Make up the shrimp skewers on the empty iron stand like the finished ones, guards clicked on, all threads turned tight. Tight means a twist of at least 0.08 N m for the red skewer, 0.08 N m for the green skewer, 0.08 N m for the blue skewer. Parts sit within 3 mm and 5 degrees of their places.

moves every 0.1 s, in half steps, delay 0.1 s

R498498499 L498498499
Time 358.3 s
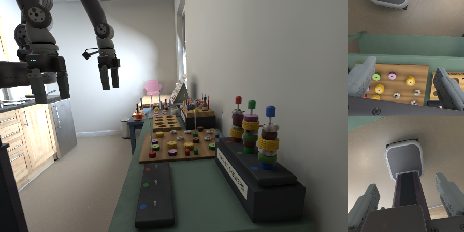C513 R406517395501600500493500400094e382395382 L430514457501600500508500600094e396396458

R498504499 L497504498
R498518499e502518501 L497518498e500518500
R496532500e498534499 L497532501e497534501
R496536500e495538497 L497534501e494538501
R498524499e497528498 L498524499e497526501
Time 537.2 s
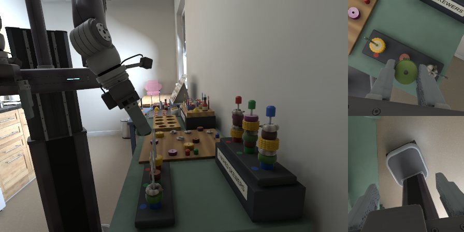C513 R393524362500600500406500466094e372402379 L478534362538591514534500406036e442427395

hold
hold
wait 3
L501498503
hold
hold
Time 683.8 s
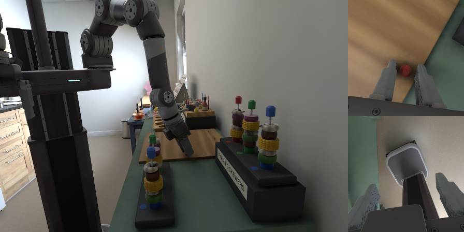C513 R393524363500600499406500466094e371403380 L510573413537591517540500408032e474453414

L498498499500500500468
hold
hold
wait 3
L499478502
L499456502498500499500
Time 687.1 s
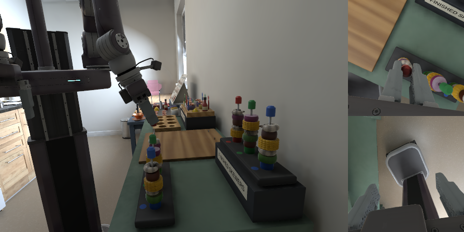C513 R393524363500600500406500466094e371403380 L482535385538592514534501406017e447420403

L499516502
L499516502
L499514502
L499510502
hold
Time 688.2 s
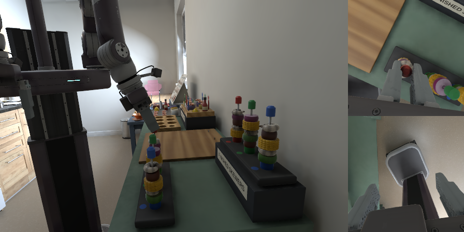C513 R393524363500600500406500466094e371403380 L482540385538591514534501406028e448424401

hold
L499494502
L502476504
L507460504
L511468505
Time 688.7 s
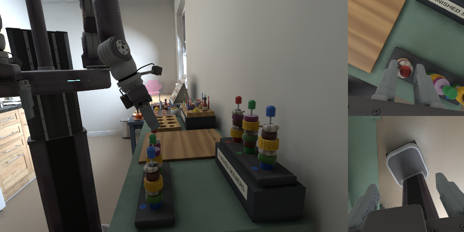C513 R393524363500600500406500466094e371403380 L483537385538592514534500406028e448423401

L512488508
hold
L502498501
hold
L499498502500500500472
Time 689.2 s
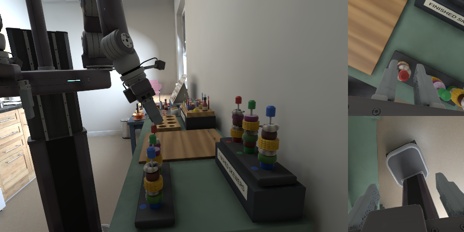C513 R393524363500600500406500466094e371403380 L485535386538592514534501406028e449420404

hold
hold
hold
L499502502
L497510501
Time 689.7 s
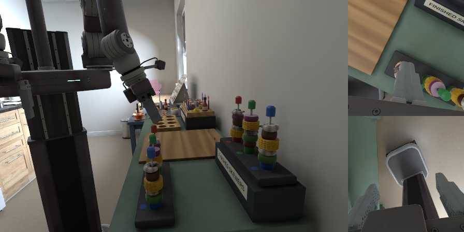C513 R393524363500600500406500466094e371403380 L485535386538592514534501406000e449420404

L499516502
L499518502
L500522504
L501528503
L502530504
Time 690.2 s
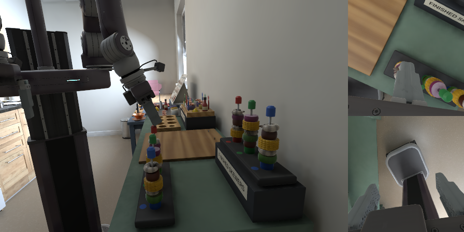C513 R392524363501600499406500466094e371403380 L485536386539591514534500406000e449421403

hold
L501524503
L501514503
L499502502
L499494502
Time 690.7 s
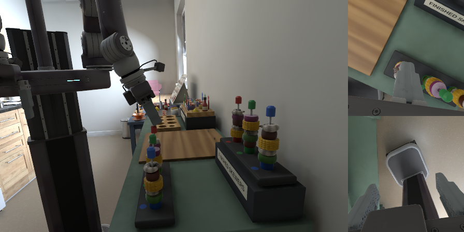C513 R393525363501600499406500466094e371403380 L485536386538591514534500406000e449421403

L499490502500500500528
L498490503
hold
hold
L496504500
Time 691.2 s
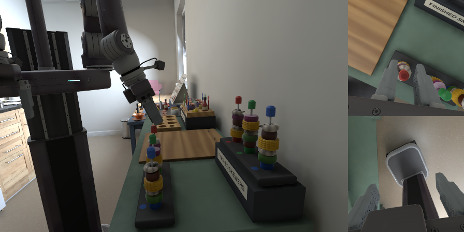C513 R393524363500600500406500466094e371403380 L485535386538591514534501406028e448420404

L490514496
L486522496
L485526498
L488522500
L494512501
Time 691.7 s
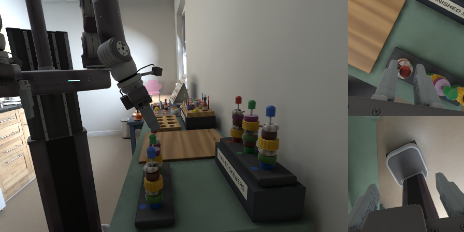C513 R393524363500600500406500466094e371403380 L482540385538591514534501406028e448424401

hold
hold
L499498502
L499498502500500500497
L499498502500500500496
hold
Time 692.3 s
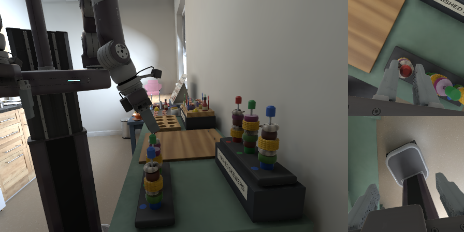C513 R393524363500600500406500466094e371403380 L482541385538591514534501406024e448424400

L499498502500500500497
hold
L499498502500500500497
hold
L499500502498500499497
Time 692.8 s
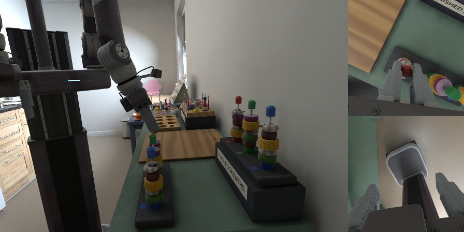C513 R393524363500600500406500466094e371403380 L482541385538591514534501406018e448424400

hold
hold
L497498501500500500496
L497494501500500500509
L499490502
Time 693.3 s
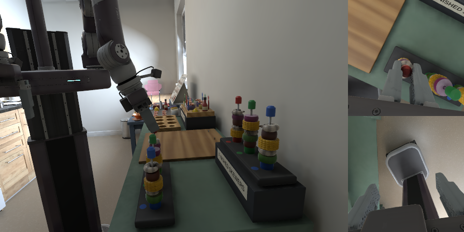C513 R393524363500600500406500466094e371403380 L482541385538591514534500406017e448424401

L499486502
L497486501
hold
hold
hold
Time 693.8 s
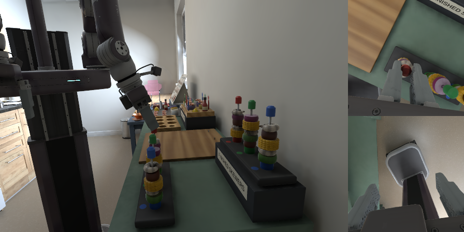C513 R393524363500600500406500466094e371403380 L482539385538591514534500406018e448423401

L499498502500500500514
hold
L499498502
hold
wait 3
L491484499
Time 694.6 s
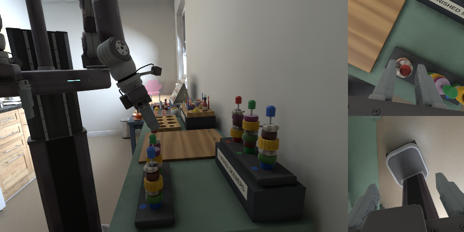C513 R393524363500600500406500466094e371403380 L482539385538591514534500406032e448423401

L482466498
L469444500
L455430507500500500540
L441426522500500500540
L431432537502500501540
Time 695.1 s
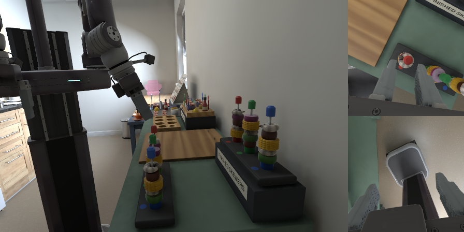C513 R393524363500600500406500466094e371403380 L477529385538591514534500406033e442414406

L430440543502500501531
L434448544e454450546
L447460535e465464537
L462472526e477476525
Re496504502 L480486516e489490514
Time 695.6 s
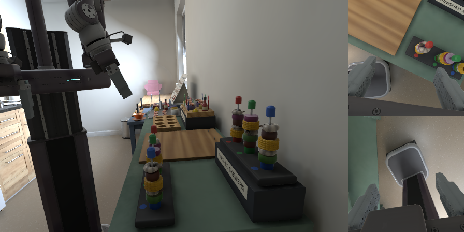C513 R393524363500600500406500466094e372403380 L460514394538591513534500406094e430400418

Le495498504
hold
hold
hold
hold
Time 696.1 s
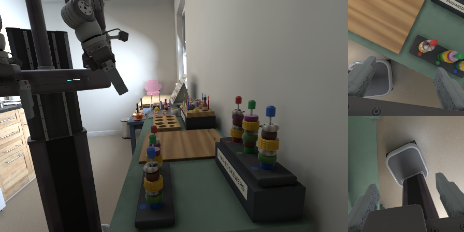C513 R393524363500600500406500466094e371403380 L458512396538591514534501406094e428399420

hold
hold
hold
hold
hold
